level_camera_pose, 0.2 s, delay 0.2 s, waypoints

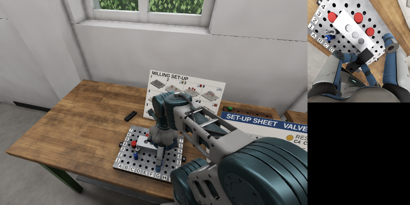R 39 564 320, 0 100 0, 97 0 -23, 22, tips 0 -20 156, 97 0 156, 0 21 157, -98 0 156. Base. Head 14 43. Camera 1552, 0 68 73, 100 0 0
R510641330500600500597500477022t500500500i500500500m500500500r500500500 B500500500 E500500

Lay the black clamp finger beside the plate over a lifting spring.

R510643330500600501597500478008t500514493m500479489 E499500
